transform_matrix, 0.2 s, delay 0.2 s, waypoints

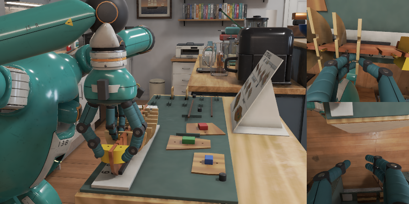R 435 -466 166, 2 1 -100, 100 0 2, 34, tips 0 -26 145, 12 25 146, -12 25 147. L 353 -165 94, 1 8 -100, 1 -100 -8, 1, tips 0 9 145, 12 -9 146, -12 -9 146. Base. Camera 596 -1004 384, -16 96 -23, 99 16 0
right matrix: -0.001 1.000 0.017 0.435 1.000 0.001 0.007 -0.466 0.007 0.017 -1.000 0.166; gripper: 0.034; thumb: 0.000 -0.026 0.145; index: 0.012 0.025 0.146; middle: -0.012 0.025 0.147
left matrix: 1.000 0.006 0.006 0.353 0.006 -0.997 0.078 -0.165 0.006 -0.078 -0.997 0.094; gripper: 0.001; thumb: 0.000 0.009 0.145; index: 0.012 -0.009 0.146; middle: -0.012 -0.009 0.146
base: 0.000 0.000 0.000

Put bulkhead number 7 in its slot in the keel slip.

right matrix: -0.001 1.000 0.017 0.436 1.000 0.001 0.007 -0.467 0.007 0.017 -1.000 0.166; middle: -0.012 0.025 0.146
left matrix: 1.000 0.006 0.006 0.353 0.006 -0.997 0.078 -0.165 0.006 -0.078 -0.997 0.095; gripper: 0.003; thumb: 0.000 0.011 0.145; index: 0.012 -0.011 0.146; middle: -0.012 -0.012 0.146
